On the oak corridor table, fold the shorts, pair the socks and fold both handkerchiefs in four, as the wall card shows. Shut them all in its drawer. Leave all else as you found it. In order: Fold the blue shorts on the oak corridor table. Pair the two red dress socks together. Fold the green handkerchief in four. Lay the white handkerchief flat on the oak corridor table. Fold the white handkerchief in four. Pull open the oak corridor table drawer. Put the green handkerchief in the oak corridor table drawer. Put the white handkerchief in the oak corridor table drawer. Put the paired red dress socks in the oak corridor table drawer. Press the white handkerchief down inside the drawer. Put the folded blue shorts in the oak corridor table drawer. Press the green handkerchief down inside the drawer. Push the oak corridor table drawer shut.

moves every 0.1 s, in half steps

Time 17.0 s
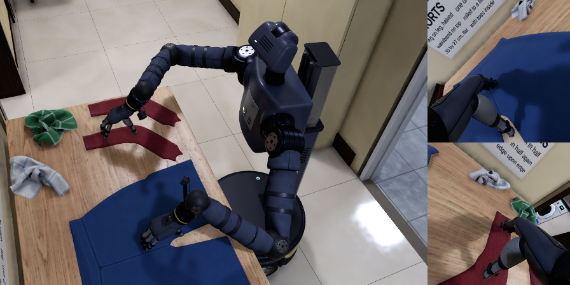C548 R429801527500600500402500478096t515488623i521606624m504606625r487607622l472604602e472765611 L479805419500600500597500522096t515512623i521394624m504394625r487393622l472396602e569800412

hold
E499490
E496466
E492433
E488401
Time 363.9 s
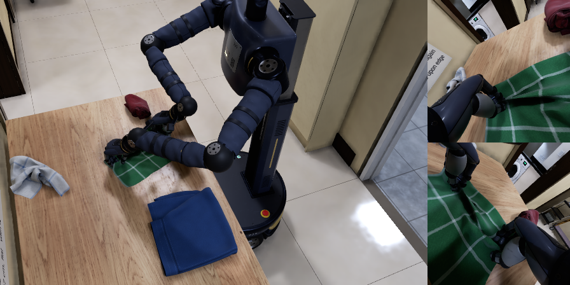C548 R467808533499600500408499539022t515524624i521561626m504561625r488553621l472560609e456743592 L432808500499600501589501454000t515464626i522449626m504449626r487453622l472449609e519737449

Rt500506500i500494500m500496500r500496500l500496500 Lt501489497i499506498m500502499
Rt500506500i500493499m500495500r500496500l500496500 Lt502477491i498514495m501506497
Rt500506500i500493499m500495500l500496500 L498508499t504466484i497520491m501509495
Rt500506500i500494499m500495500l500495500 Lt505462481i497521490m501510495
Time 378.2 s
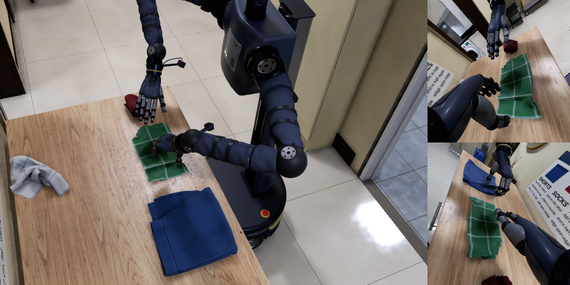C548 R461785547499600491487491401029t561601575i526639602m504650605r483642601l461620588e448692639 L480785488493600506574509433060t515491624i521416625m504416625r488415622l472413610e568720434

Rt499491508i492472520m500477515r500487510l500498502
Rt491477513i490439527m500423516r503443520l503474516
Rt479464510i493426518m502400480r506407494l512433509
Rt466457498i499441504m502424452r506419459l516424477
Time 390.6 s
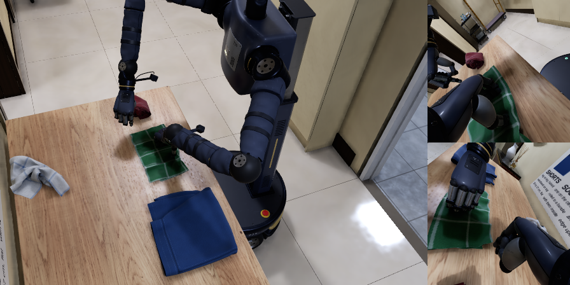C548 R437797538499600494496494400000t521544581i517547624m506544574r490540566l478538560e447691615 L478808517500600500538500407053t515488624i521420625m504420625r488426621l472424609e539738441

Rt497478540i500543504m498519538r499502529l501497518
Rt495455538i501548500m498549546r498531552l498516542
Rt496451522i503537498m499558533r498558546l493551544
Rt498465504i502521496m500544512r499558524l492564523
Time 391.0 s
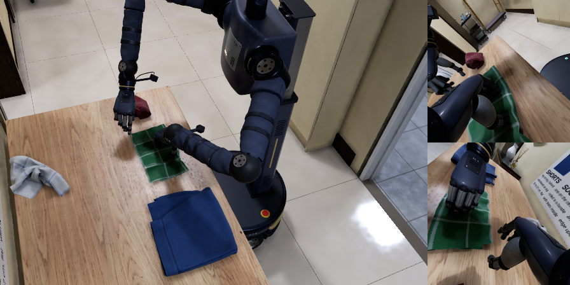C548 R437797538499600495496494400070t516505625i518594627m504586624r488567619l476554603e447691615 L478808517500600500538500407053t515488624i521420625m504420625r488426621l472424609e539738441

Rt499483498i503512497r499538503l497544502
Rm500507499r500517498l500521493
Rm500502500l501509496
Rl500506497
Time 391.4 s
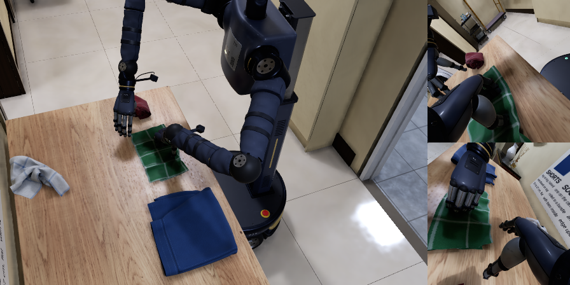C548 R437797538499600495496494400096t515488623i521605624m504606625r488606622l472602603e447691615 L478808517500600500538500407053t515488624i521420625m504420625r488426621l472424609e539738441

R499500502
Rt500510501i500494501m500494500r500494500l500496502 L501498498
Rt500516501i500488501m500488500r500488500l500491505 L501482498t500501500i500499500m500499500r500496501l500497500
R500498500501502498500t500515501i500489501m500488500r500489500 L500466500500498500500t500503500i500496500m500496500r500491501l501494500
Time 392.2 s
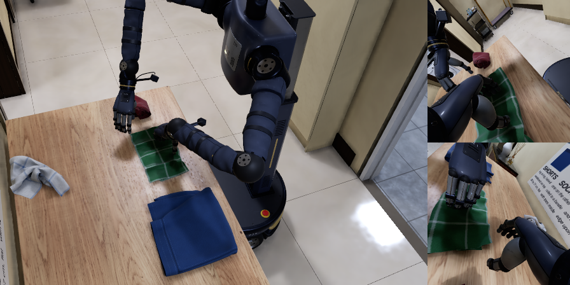C548 R437797538500600495488495401065t515509624i521588626m504588625r488588622l473590609e447691617 L478801516500600500548500412062t515492624i521415625m504415625r488415621l473415609e542735439

R503500497501520498500t500503500i500498500m500499500r500498500l500498500 L496498481500468500500r500499500
R504500500500522500500t500511500i500492500m500495500 L496498477500468500500
R506500500502522501500t500499500i501500500m500499500r500499500l500499500e497516514 L493498474500468500500l500499500
R504500500503522499500t500496500i500499500m500498500r500499500 L492498471501468498500
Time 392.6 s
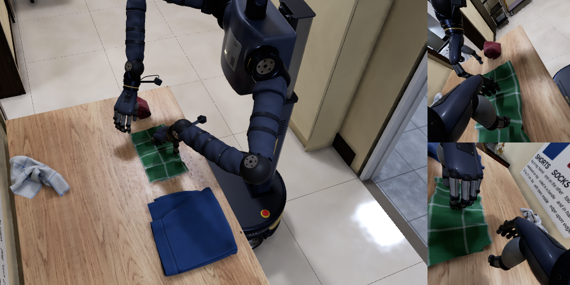C548 R438797538500600496472496404055t515515625i521585626m504586626r488586622l473588609e446694621 L477801511500600500567500426062t515492624i521415625m504415625r488414621l473412609e547735438

R506500496503520499500 L490498466498468499500
R508502497502520501500 L491498462498468499500
R510502497500522500500e493536517 L491498462500468500500
R510502497501522498500e494538521 L491498462500468500500
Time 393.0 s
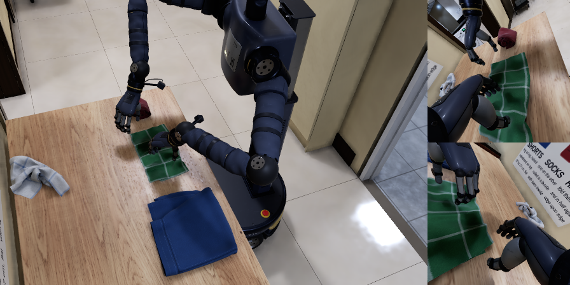C548 R440797537499600498458498409061t515509625i521585626m504585626r488586622l473588609e445698623 L475800504501600500583500444062t515492624i521415625m504415625r488414621l473412609e552734437

R511504500503520499500e496532511 L489498461500468500500
R510504497503520499500e497522501 L489500461500468500500
R511502494500522500500e498516495 L489500461498468499500
R513504494500522500500 L490498464498468499500
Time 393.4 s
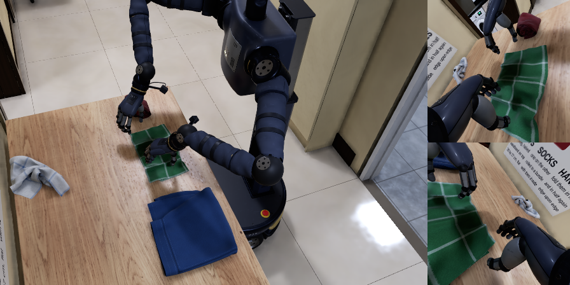C548 R442798537500600499444499417061t515509625i521585626m504585626r488586622l473588609e444704623 L472800495501600500594499466062t515492624i521415625m504415625r488414621l473412609e555734436

R513504494502520501500 L493498467500468500500
R513506494503520499500 L495500470500468500500
R516504493503522499500 L493500474498468499500
R516504493503522499500 L493500478498468499500
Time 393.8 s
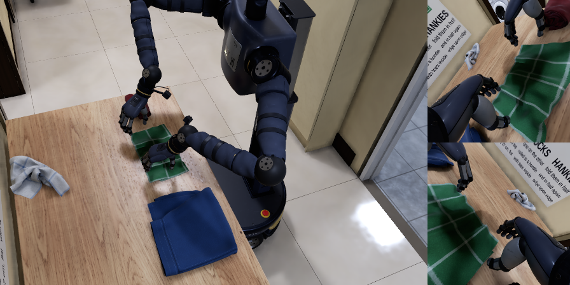C548 R445799535501600500431500427062t515509625i521585626m504585626r488586622l473588609e444707620 L471800489501600500599499489062t515492624i521415625m504415625r488414621l473412609e556735436

R516506493503522499500 L495498485500468500500e493504502
R514508491500520500500 L498500489500470500500
R515510489500514500500 L498504493500478500500
R515512489500508500500 L499510497498486499500
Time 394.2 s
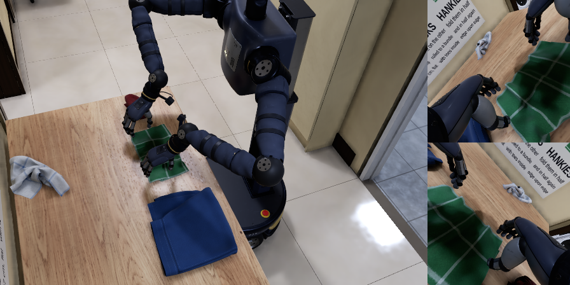C548 R448800533501600501422501438062t515509625i521585626m504585626r488586622l473588609e444711615 L470800486501600501599499510062t515492624i521415625m504415625r488414621l473412609e555736437

R515514489500504500500 L500516500
R513514490 L500516500
R507508492e502500484 L502508501500500500500
R501502498e502494490 L499502502
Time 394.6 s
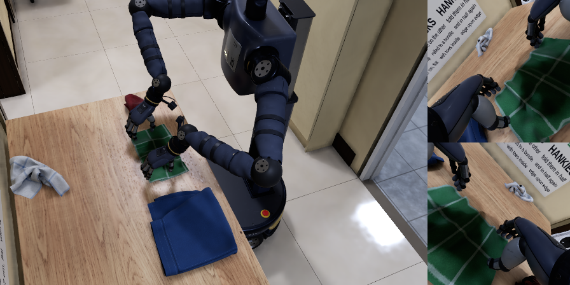C548 R450803531501600501421501439062t515509625i521585626m504585626r488586622l473588609e445713612 L470803486502600500599498513062t515492624i521415625m504415625r488414621l473412609e555738438

Re501498498
R499500502
L502500501
R500504500 L500504500
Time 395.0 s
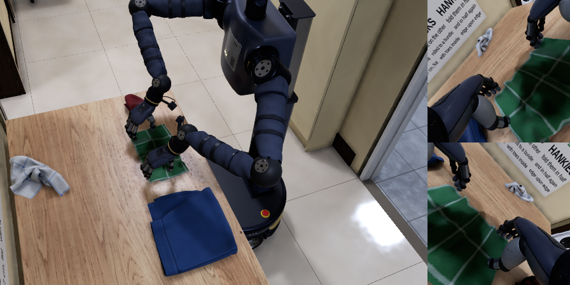C548 R450803531501600501421501439062t515509625i521585626m504585626r488586622l473588609e445713612 L470803486502600500599498513062t515492624i521415625m504415625r488414621l473412609e554738438

R498512499 L498512499
R496522499 L497522501
R496524499 L497524501
R500520500e501526503 L499520502
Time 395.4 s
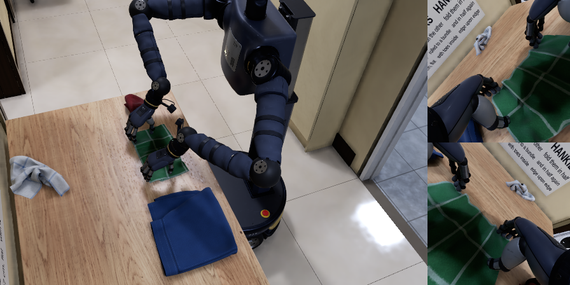C548 R450807531501600501421501439062t515509625i521585626m504585626r488586622l473588609e445716611 L470807486502600500599498513062t515492624i521415625m504415625r488414621l473412609e554740438

R500514500e501528509 L500512500
R500508500e501524509 L500508500
Rm500501500e500512504 Lm500500501
L501504498
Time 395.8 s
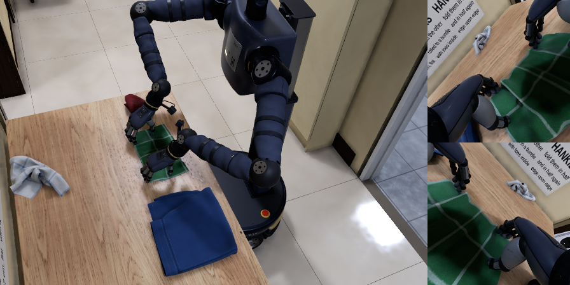C548 R450808531500600500421500439061t515509625i521585626m504585625r488586622l473588609e445720613 L469808486501600500599499513062t515492624i520415625m504415625r488414621l473412609e554741439

R498506506i500501500 L503504493
R496506511 L504504491i501500501
R495506513503500499500 L505504487
R496506511m499501501 L505504487
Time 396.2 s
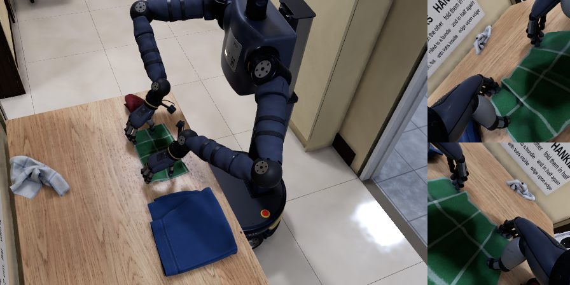C548 R449808532500600500421501439062t515509625i521586626m504585625r488586622l473588609e445720614 L470808485501600500599499513062t515492624i521414626m504415625r488414621l473412609e555740438

R496506509 Li500501500
Lm499500500
Ri500499500 Li499501499
hold
hold
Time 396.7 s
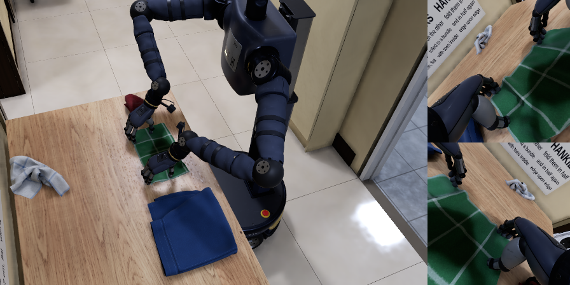C548 R449808533500600500421500439062t515509625i521586625m504586625r488586622l473588609e445720615 L470808484501600500599499513062t515492624i521415625m504415625r488414621l473412609e556739438

Rm500500501
Ri500499499
Rt500501500i500498500m500499501r500499500l500498500 Lt500497501i500502501m500501501r500502500l500501500
Rt500510500i500491500m500490500r500490500l500494500 L503504499t500489500i500511500m500510500r500510500l500509500
R502506505i500494500m500489500 L506504500t500487500i500512500m500512500r500512500l500511500
R504506506t500504500i500495500m500495500r500495500l500495500 L508504501t500489500i500511500m500512500r500512500l500510499
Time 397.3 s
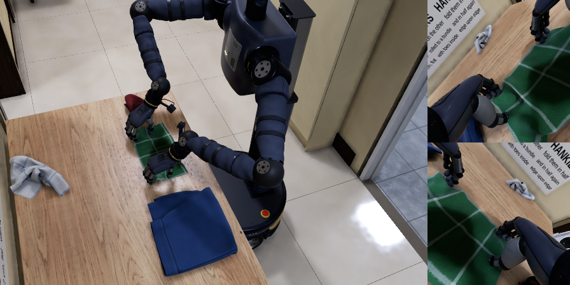C548 R449808533500600501421501439048t515515625i521579625m504577625r488577622l473582609e445720615 L471808484501600500599499513042t515482624i521425625m504424625r488424622l473422610e556739438

R504506506t500503500i500496500m500496500r500497500l500495500 L508504501t501493500i500504500m500501500r500505500l500505500
R505506504t500501500i500499500m500499500r500495500l500493500 L509504499t502481496i500510498m500504499r500505500l500505500
R505506504t500513498i500493499m500495499 L509504499t503470491i500517496m500508498r500504500l500506500
R505506504t502525494i500487498m500492499r500496500l500496500 L508504501t502475492r500505500
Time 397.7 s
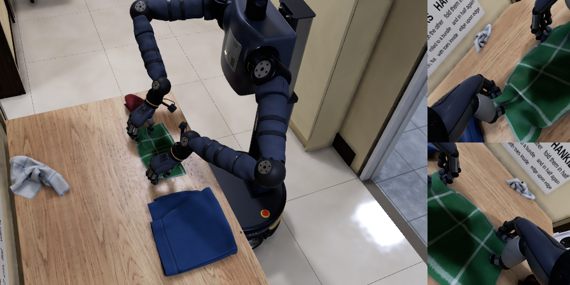C548 R450808534501600501421501439037t515522624i521574625m504574624r488573622l473575609e445720615 L473808484501600500599499513008t517458619i521438623m504432624r488431622l473429609e557739438

R504506506t502524494i500486498m500492499r500497500l500497500 L506502500t501489496m500507499r500506500l500506500
R504504506t501512497i500491499m500494499r500495500l500495500 L506500500t499503502i500503500m500504500r500507500l500506500
R505504504t499499501i500497500m500496500r500493500l500493500 L506500500t499507504i500501501m500502501l500506500
R505502504t499493503i500500501r500493500l500493500 L506500500t499509504i500500501r500504500l500504500
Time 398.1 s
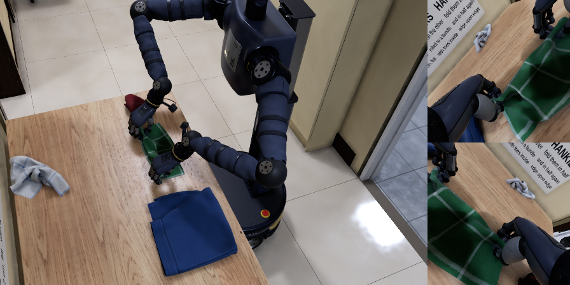C548 R450808535501600501421501439012t516538620i521563623m504566624r488566622l472568609e445720616 L474808484501600500599499513006t516460621i521440624m504436624r488438622l473436609e558738438

Rt499492503i500502501m500499501 Lt499507503i500499501r500503500l500503500
Rt499493502i500502501r500497500l500497500 L500502500t499506502r500503500l500503500
Rt499495502r500498500l500498500 Li500499501m500500501
R500504500t500496501l500498500 Lt500503501
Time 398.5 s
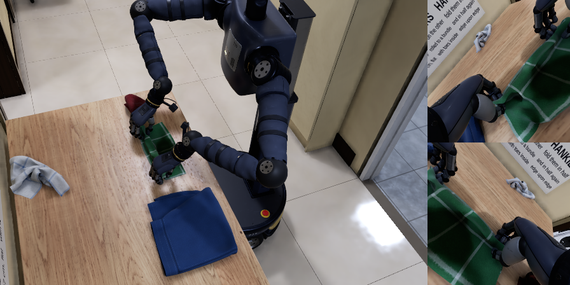C548 R451808535501600501421501439019t515531623i521564624m504565624r488562622l472563609e445720616 L474808484501600500599499513013t515467623i521440625m504437625r488441622l473440609e558738437

Rt500497501i500502501m500500501 Lt500503501r500501500l500501500
R499504502m500499501r500499500 L499504502l500501500
Rt500497501 Lm500501500r500501500
Rr500499500l500499500 Ll500501500
Rr500499500
Ri500501500 Lr500501500
R501504503501500496500 L500502500501500498500t500502501i500498501m500499501r500499500l500499500
R503502503504500495500t500495501i500505501m500504501r500506500l500506501 L502500501502500494500t500507501i500493501m500495501r499493501l500493501
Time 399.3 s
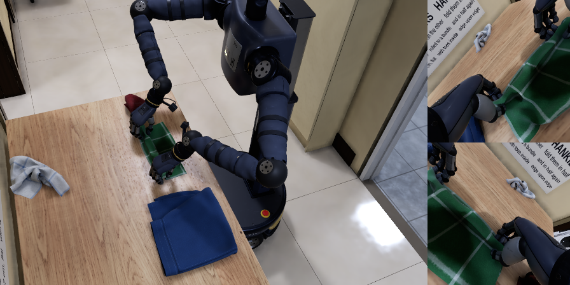C548 R451808535502600501421502439022t515528624i521566625m504564625r488560622l472562609e445720616 L474808484502600500599498513015t515468624i521439625m504437625r488442622l472440609e558738437

R503498503507500492500t500491501i500508501m500509501r500512500l500511501 L504496500502500490500t500511501i500488501m500490501r500488500l500487501
R503494503509500488500t500491500i500509500m500510500r500510500l499514500 L506494500501500486500t500511500i500487500m500489500r500485500l501488500
R503492503509500488500i500508500m500509500r500510500l501509499 L506492500501500486500i500490500r500489499l501492499
R503492503508500490500i500505500m500506500l501505499 L506490500502500488500i500496500l500493499
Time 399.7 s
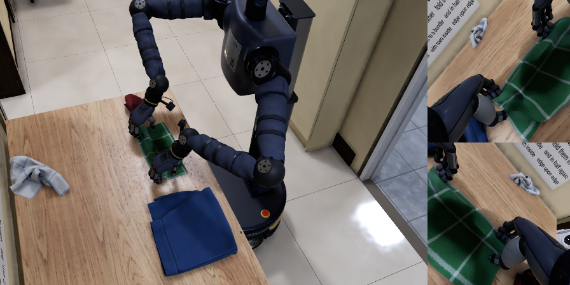C548 R452807536509599507421512439041t515519624i521575625m504575625r488574622l472576609e444717615 L476807484512599502598488513039t515480624i521426625m504426625r488426621l473427609e557737437

R504492501507500492500i500501500m500502500 L505490498502500490500
R504494501505500493500m500499500l500501500 L505494498501500492500t500501500r500499500
R502496501502500494500 L504496500500500494500
L502498501
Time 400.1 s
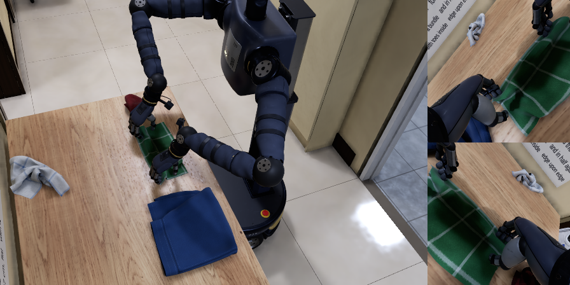C548 R453806536514598510422517440042t515518624i521576625m504575625r488576622l473578609e444715615 L477805484517599502598483513040t515480624i521425626m504425625r487425621l472423609e556736437

R500498500
hold
hold
hold
R503500503 L503500503
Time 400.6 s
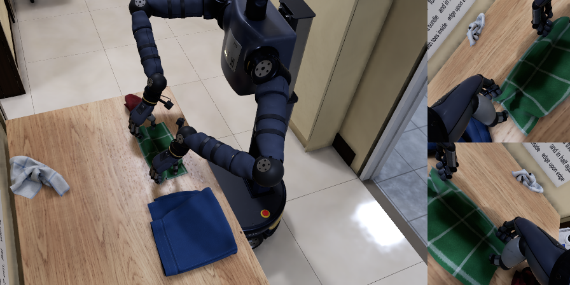C548 R453806536514599510422517440042t515518624i521576625m504575625r488576622l473578609e444715615 L477805484517598502598483513040t515481624i521425626m504425625r487425621l472423609e555736437

R510500506 L509500505
R516500508503500499500 L517500507501500498500
R520500510 L518500509
R520500510e499496502 L520500510
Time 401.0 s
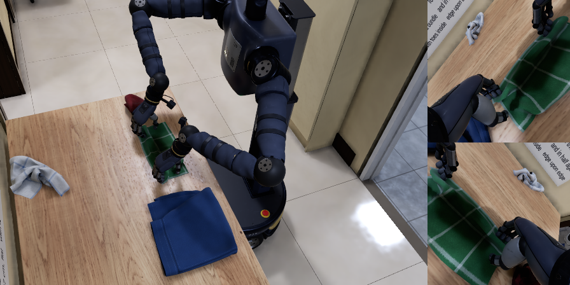C548 R456806538514598511422518440042t515518624i521576625m504575625r488576622l473578609e444715615 L480805485518598503598482513040t515481624i521425626m504425625r487425621l472423609e557736437

R519500512501500498500e500494500 L520500510501500498500
R520500510 L518500509
R520500510 L518500509
R520500510501500498500 L520500510499500497500
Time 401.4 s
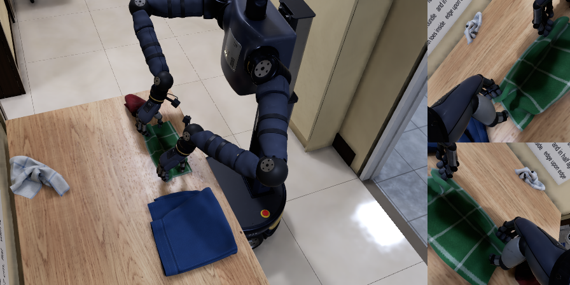C548 R460806540515598512422519440042t515518624i521576625m504575625r488576622l473578609e444715615 L484806487519598503597481513040t515481624i521425626m504425625r487425621l472423609e559736437

R520500510 L520500510
R518500509503500499500 L516500508501500498500
R516500508 L514500508
R513500505501500498500 L510498506
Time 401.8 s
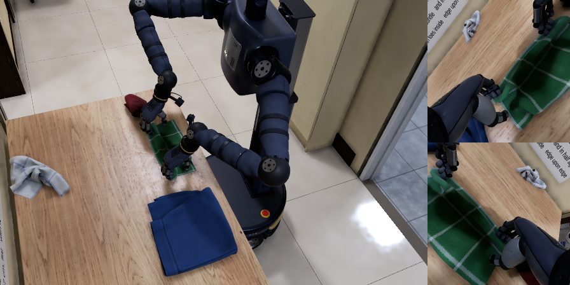C548 R463805542516598513422520440042t515518624i521576625m504575625r488576622l473578609e444715616 L488805489520598503597480513040t515481624i521425626m504425625r487425621l472423609e560735437

R509500504 L507500503
L504500501
hold
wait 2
L502500501
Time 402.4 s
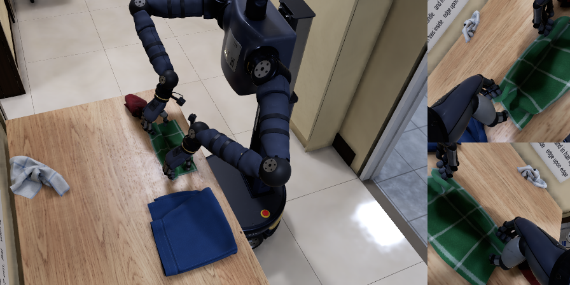C548 R465805542516598513422521440042t515518624i521576625m504575625r488576622l473578609e444716616 L489805490520598503597480513040t515481624i521425626m504425625r487425621l472423609e560735436

R500502500 Le496492500
Re500494494 L500502500e494488500
Re500492494 Le495486502
Re502492494 Le496484505
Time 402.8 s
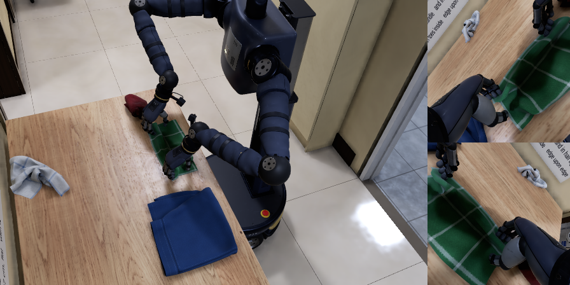C548 R465806542516598513422521440042t515518624i521576625m504575625r488576622l473578609e444715615 L489806490520598503597480513040t515481624i521425626m504425625r487425621l472423609e560733436

Re502490494 Le496480505
Re504490495 Le495480507
Re504490495 Le495478507
Re505490493 Le495478507
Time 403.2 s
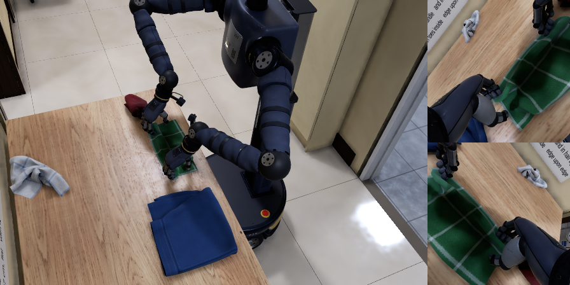C548 R465806542517598513422521440042t515518624i521576625m504575625r488576622l473578609e445712614 L489806490520598503597480513040t515481624i521425626m504425625r487425621l472423609e559728438

Re504490495 Le495482507
R500498500e504492495 L500498500500500500500e496484505
Re503494497 Le496486505
hold
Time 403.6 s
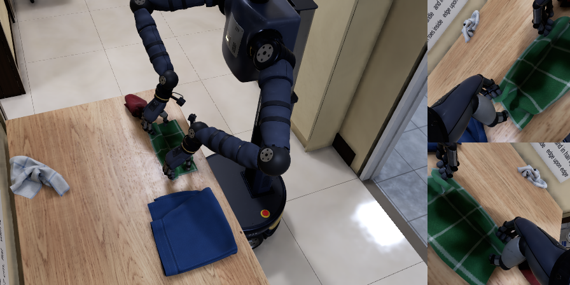C548 R465806542517598513423521440042t515518624i521576625m504575625r488576622l473578609e446710613 L489805490520598503597479513040t515481624i521425626m504425625r487425621l472423609e558725439

hold
hold
hold
hold
R502502501 L499502502
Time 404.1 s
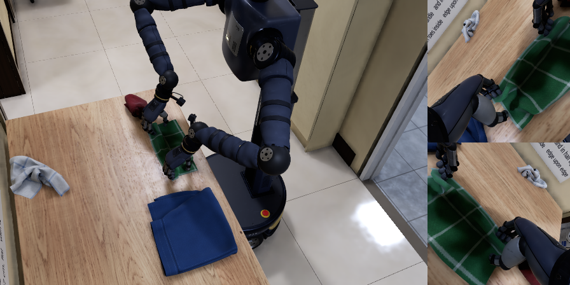C548 R465806542516598513422521440042t515518624i521576625m504575625r488576622l473578609e446710613 L489806490520598503597480513040t515481624i521425626m504425625r487425621l472423609e558725439

R502506501 L499506502
R502508501 L500508504
R502508501 L501508503
L501506503499500497500
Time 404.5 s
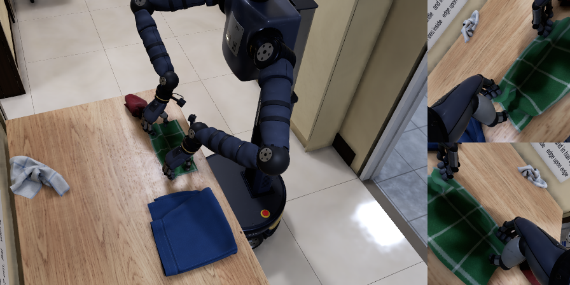C548 R465807542516598512422520440042t515518624i521575625m504575625r488576622l473578609e446711613 L489807490520598503597480513040t515481624i521426625m504426625r487425621l472423609e558725439

hold
hold
Rm500501500 L503504499i501499500
R503504503i501501501
R509504505 L507504503
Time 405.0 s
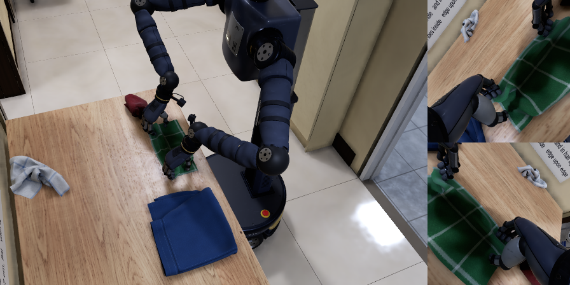C548 R465807542516598512422520440042t515518624i521575625m504575625r488576622l473578609e446711613 L489807490520598502597479513040t515481624i521426625m504426625r487425621l472423609e557726439

R516504508m499501500 L515504506
R524506511 L523504507
R527506513 L529504509
R531506514e503506497 L531504510
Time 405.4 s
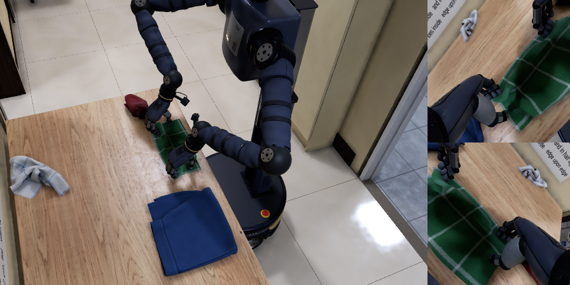C548 R469806544516598512422520440043t515518624i521576626m503576625r488576622l473578609e446713614 L492807492520598502597479513040t515481624i521426625m504426625r487425621l472423609e559725439

R531506514m501500500e501502496 L529504509
R531506514 L529504509
R530506516i499500500 L529504509
R530506516i499499500 L530504512
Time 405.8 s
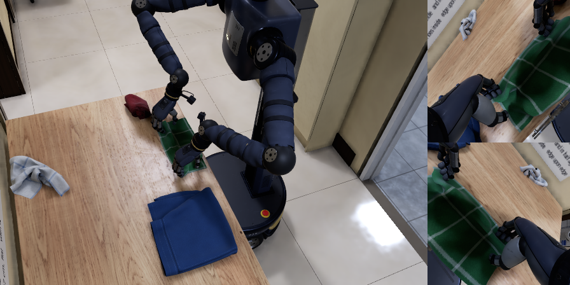C548 R475806546516598512422520440043t515518624i521576626m504576625r488576622l473578609e447714614 L498807494520598502597479513040t515481624i521426625m504426625r487425621l472423609e562725439

R530506516 L528504511
R529506513 L526504510
R524506511 L523504507
R519506512i501500500 L519504505
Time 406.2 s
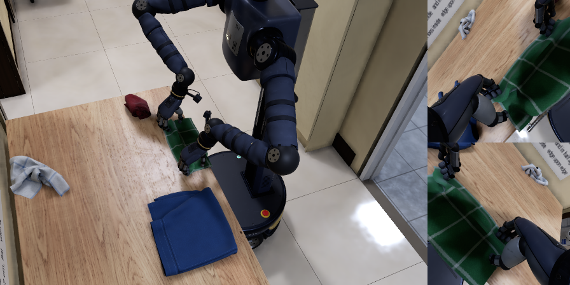C548 R480807549516598512422520440042t515518624i520575625m504576625r488576622l473578609e447716614 L503807496520598502597480513040t515481624i521426625m504426625r487425621l472423609e565724439

R513506510 L514504503
Li500500501
hold
Lm501500501
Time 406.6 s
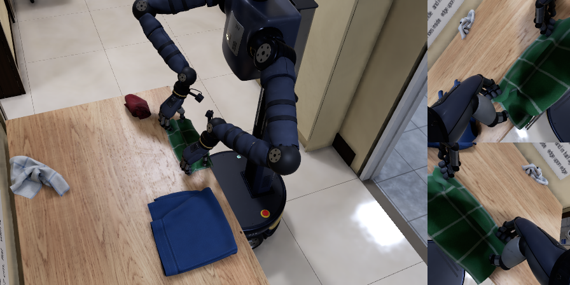C548 R481807549516598512422520440042t515518624i521575625m504576625r488576622l473578609e448717614 L504806496520598502597480513040t515481624i521426626m504425625r487425621l472423609e565724439

Rm499499500 L504506500m501500500
Lm500501500
Lm499500500
Ri500501500 Li500499500
Rm501500500
R507504503i500501501 L508506501
R515504506 L514506503i500499500
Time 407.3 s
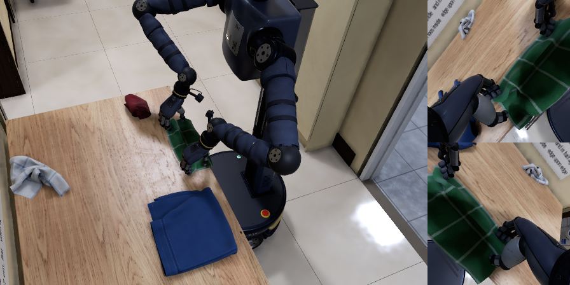C548 R481807550516598512422520440042t515518624i521575625m504575625r488576622l473578609e448717614 L504806496520598502597480513040t515481624i521426626m504426626r487425621l472423609e566724439

R522506509i500501501e503506493 L521506506
R527506513e503508493 L527506508i500500499
R529506513e505512493 L529506509
R531506514e506516496 L530504512501500498500m501500500
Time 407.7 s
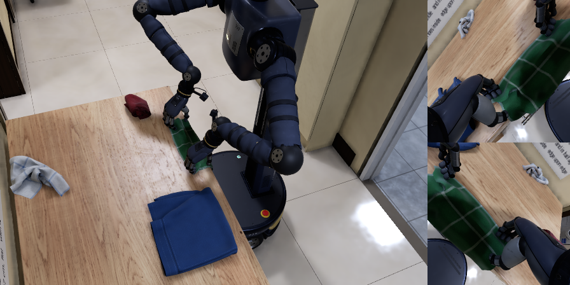C548 R486806551516598512422519440042t515518624i521576626m504575625r488576622l473578609e448718613 L509807498520598502597480513040t515481624i521426625m504426625r487425621l472423609e567724439

R530506516e507518498 L528504511m501499500
R530506516e507524505 L528504511i500500501
R529506513i500500499e510530508 L528504511
R529506513e511532511 L528504511
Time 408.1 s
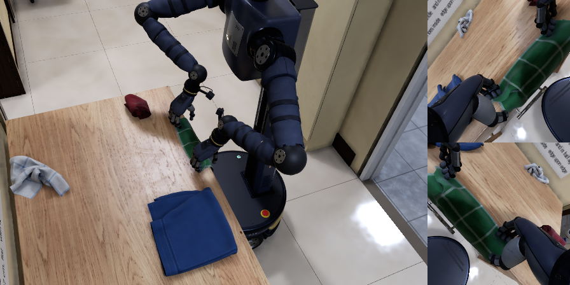C548 R492806554516598512422520440042t515518624i521576626m504575625r488576622l473578609e449722614 L514807500520598503597480513040t515481624i521426625m505426625r487425621l472423609e570724439

R529506513i501499499 L526504510
R525504512i501499500 L524504509m499500500
R520504510 L521504506
R514504508i500500501m499501500 L516504504
